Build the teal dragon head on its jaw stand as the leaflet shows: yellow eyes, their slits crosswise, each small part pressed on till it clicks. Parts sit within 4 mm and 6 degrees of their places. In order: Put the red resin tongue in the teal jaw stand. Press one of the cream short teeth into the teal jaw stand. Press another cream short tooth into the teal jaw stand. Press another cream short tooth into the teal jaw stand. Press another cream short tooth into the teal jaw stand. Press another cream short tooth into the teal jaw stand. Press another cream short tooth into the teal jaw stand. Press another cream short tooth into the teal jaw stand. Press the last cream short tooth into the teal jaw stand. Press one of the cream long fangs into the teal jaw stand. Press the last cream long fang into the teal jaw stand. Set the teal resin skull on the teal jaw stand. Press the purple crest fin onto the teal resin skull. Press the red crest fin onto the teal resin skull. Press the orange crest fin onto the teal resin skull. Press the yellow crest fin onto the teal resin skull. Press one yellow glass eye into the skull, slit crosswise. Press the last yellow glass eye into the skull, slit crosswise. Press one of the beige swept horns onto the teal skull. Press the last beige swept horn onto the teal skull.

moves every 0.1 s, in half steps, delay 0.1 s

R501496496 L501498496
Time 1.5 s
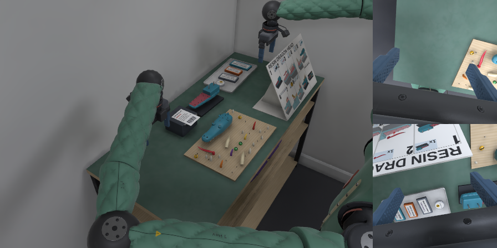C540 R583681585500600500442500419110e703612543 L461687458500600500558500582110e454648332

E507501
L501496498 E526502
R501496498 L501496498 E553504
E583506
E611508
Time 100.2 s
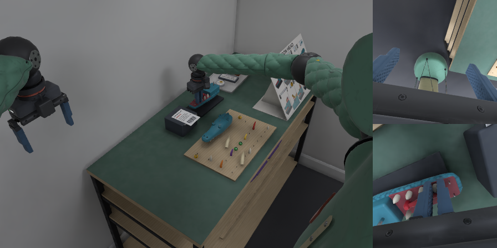C540 R502731566501600499424501435009e601643493 L405627392500600500558500581110e398588266

R501504496
R501512496
R501512496
R501516496
hold
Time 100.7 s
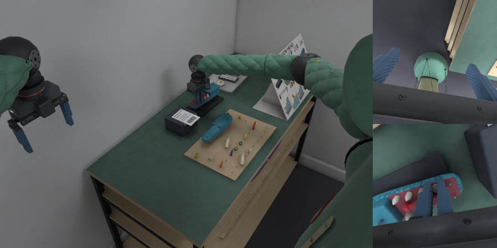C540 R502732566501600500424501435009e601644492 L405627392500600500558500581110e398588266

hold
R501510496
R501504496
R501498496
R501494496
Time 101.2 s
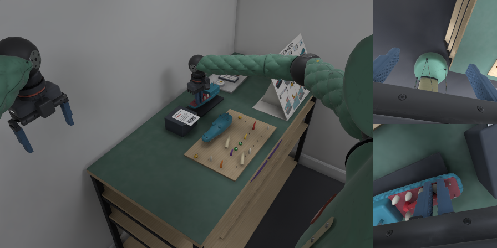C540 R502732566502600499424501435009e600644492 L405627392500600500558500581110e398588267

R501492496
hold
hold
R499492496502500502510
R499492496500500502505
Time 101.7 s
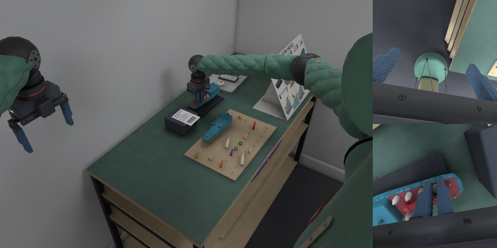C540 R502732566501600500424501436009e601644492 L405627392500600500558500581110e398588266

hold
hold
R507482495500498500500
R513458492500494500500
R533450485502484500500
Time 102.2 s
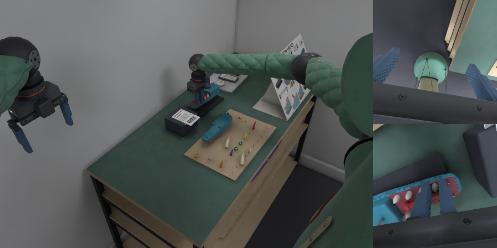C540 R503728565501600499425500434014e604642493 L405627392500600500558500581110e398588266

R555460472502474500500e548480503
R570476466500466500500e557484501
R568484468498464500500e551488498
R562492469498464500500e543494497
R559496471500464500500e543492495
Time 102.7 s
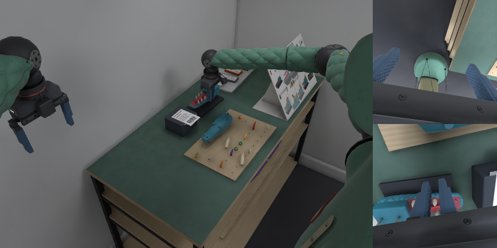C540 R519722558501600500448501414014e624636492 L405627392500600500558500581110e398588266

R559498471500464500500
R555498472500466500500
R555498472500464500500
R555500472498464500500
R553500474498464500500
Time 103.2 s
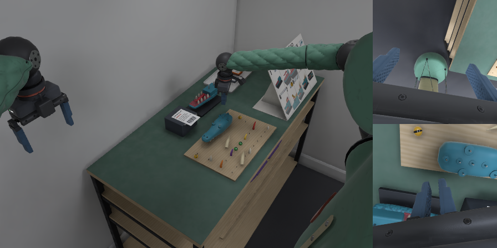C540 R533723551501600501477501403014e638632490 L405627392500600500558500581110e398588266

R551502474500464500500
R551504474500464500500
R553502474500466500500
R553504474500466500500
R551506474500464500500
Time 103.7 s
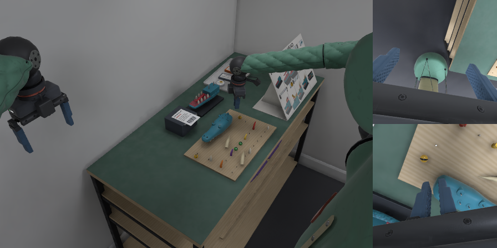C540 R549725544500600501515501401014e654626486 L405627392500600500558500581110e398588266

R551506474500464500500
R553506474498464500500
R553508474498464500500
R555510474500466500500
R557514472500466500500
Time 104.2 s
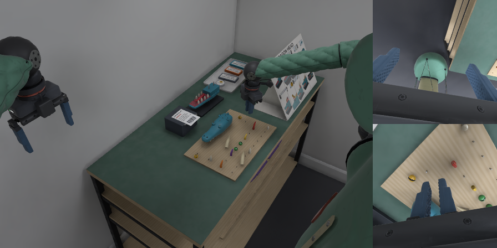C540 R564728537500600500548500412014e665620481 L405627392500600500558500581110e398588266

R557514470500464500500
R562520469500464500500
R562526469500466500500
R555532472500470500500
R542534478500478500500
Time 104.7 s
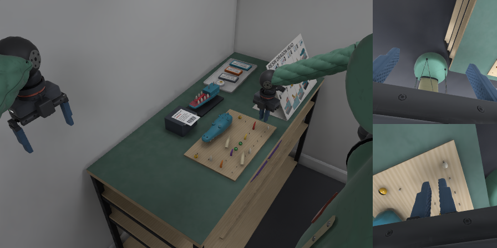C540 R580736530500600500574500432014e674614476 L405627392500600500558500581110e398588266

R524524488500488500500
R509508495
hold
R501496496
hold
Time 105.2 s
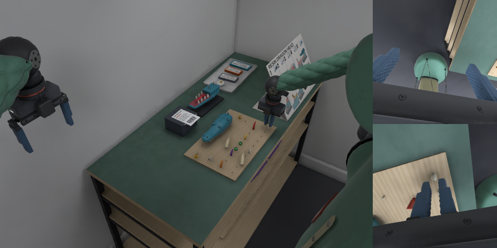C540 R583740528500600500577500436014e675613476 L405627392500600500558500581110e398588266

R500504498500500500505
R500516498
R500524498
R500524498
R500514498
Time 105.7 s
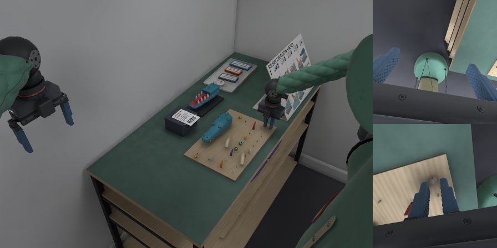C540 R583745528500600500577500436019e673616477 L405627392500600500558500581110e398588266

hold
hold
hold
R500496498500500500481
hold
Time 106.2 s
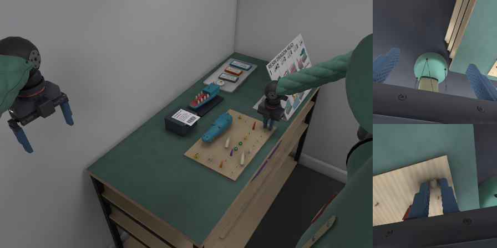C540 R583745528500600500577500436019e673616477 L405627392500600500558500581110e398588266

R500498498
hold
R498484500
R494462501500504500500
R474444510500512500500
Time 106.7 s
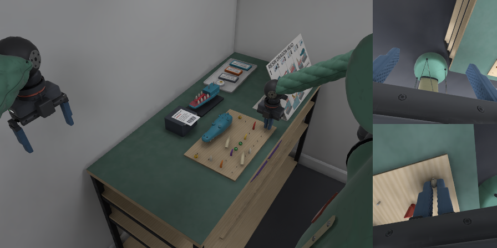C540 R582742529500600500576500435009e674615477 L405627392500600500558500581110e398588266

R446438524500522500500
R428446531500530500500
R423456537500534500500
R421464536500534500500e434536532
R424470535502534500500
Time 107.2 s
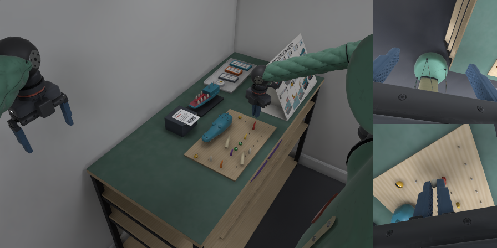C540 R566730537500600499559499419009e668619480 L405627392500600500558500581110e398588266

R421470536502538500500
R428478531500536500500
R431480530502536500500
R433482530502536500500
R435486530500534500500
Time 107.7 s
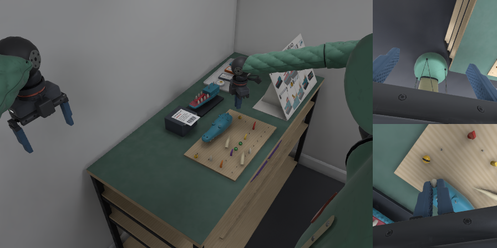C540 R544725547500600500525500403009e649628487 L405627392500600500558500581110e398588266

R432486532500534500500
R430486532502536500500
R430488532502536498500
R430490532502534500500e404526517
R426490533502534500500e399524514
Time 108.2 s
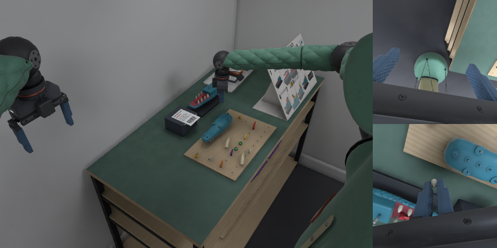C540 R526723556500600499494499400009e634634491 L405627392500600500558500581110e398588266

R426492535502536500500e395528510
R422496534500536500500e384530506
R417500538502534500500e374528503
R415504539502532500500
R426510535502528500500
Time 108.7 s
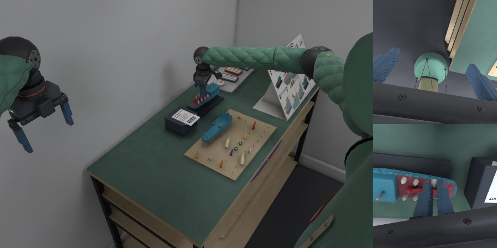C540 R502723568500600499459499409009e603640494 L405627392500600500558500581110e398588266

R446516522502518500500
R470514511502510500500
hold
hold
hold
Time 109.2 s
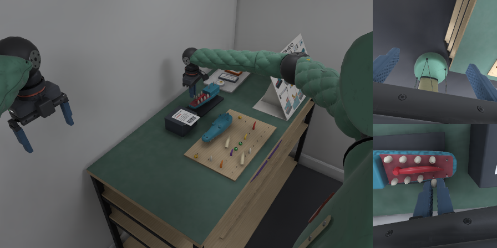C540 R495726572500600500451500413009e592642492 L405627392500600500558500581110e398587266

hold
hold
R498498498
hold
R500496498
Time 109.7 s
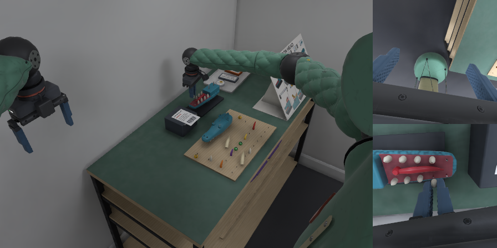C540 R494726572500600500451500413009e591643492 L405627392500600500558500581110e398588266

hold
hold
hold
R500506498500500498500
R502516498
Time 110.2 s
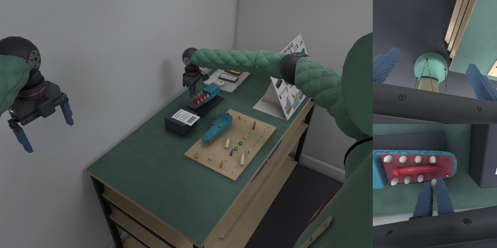C540 R494727572501600500451500413009e590643492 L405627392500600500558500581110e398587266

R501514496
R501506496
R501502496
R503502496
R501502496
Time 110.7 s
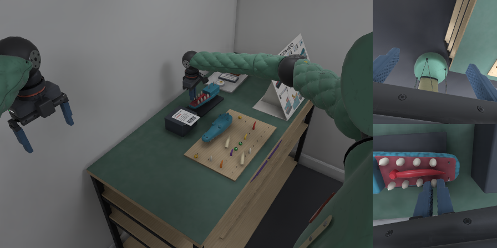C540 R495731572501600500451500413009e589645492 L405627392500600500558500581110e398587266

R500502498
hold
hold
hold
R501502496
R501508496
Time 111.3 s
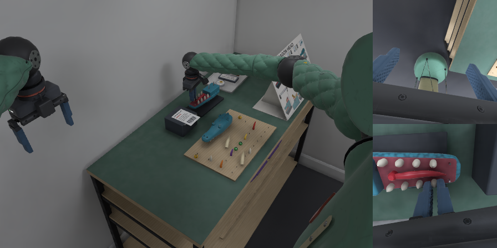C540 R494732572501600500451500413009e589645491 L405627392500600500558500581110e398587266

R501512496
R501518496
hold
hold
R500510498
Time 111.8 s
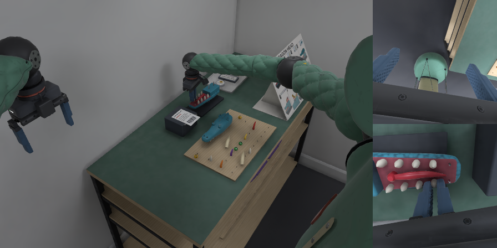C540 R494732572501600500451500413009e587646491 L405627392500600500558500581110e398588267

R500504498
R501498496500502500500
R501492496
hold
hold
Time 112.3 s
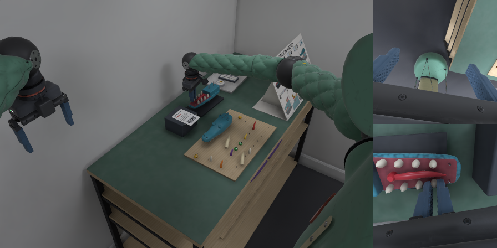C540 R494732572502600499450500413009e588646491 L405627393500600500558500581110e398588266

R501492496500500500510
R501492496500500500505
hold
hold
hold
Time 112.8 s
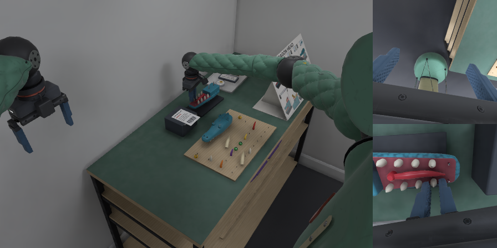C540 R494732572501600499450500413014e588645491 L405627392500600500558500581110e398587266

R500496498
R501492496
R502472486e484494499
R506454473500498500500e508482503
R511454443
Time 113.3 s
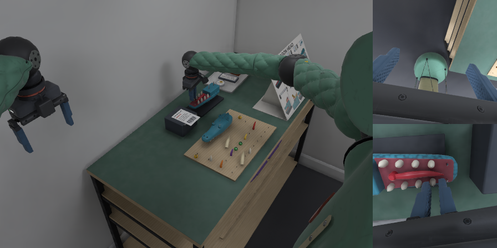C540 R495729571501600499450500413014e590644492 L405627392500600500558500581110e398587266

R518468414500496500500
R519480402500494500500
R520488398500494500500
R518496398498496502500
R520500398498494502500e539496498
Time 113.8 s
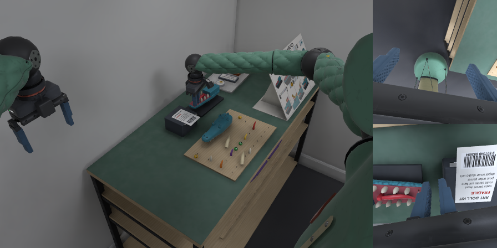C540 R499722545501600500454501411014e613640493 L405627392500600500558500581110e398588266

R520502396498494500500
R520502396498494500500
R518506398498494500500
R520510398500494500500
R518512398500494500500
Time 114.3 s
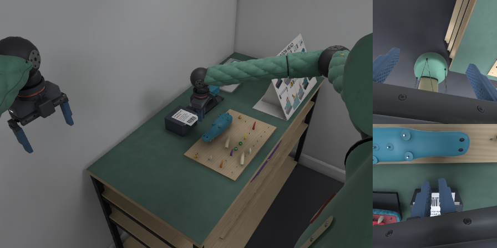C540 R504724517501600501460501408014e625638492 L405627392500600500558500581110e398588266

R520514400498494500500
R520518400498494500500
R519520402500494500500
R519526402498494500500e500510498
R515528415498496502500
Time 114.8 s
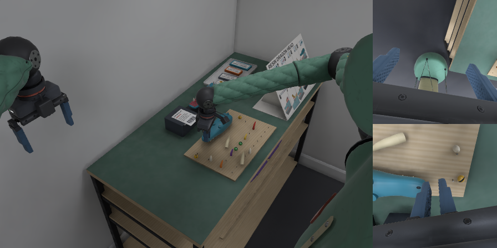C540 R510731490500600500465501406014e631639490 L405627392500600500558500581110e398588266

R512530437
R508530461500498500500
R503518478
hold
hold
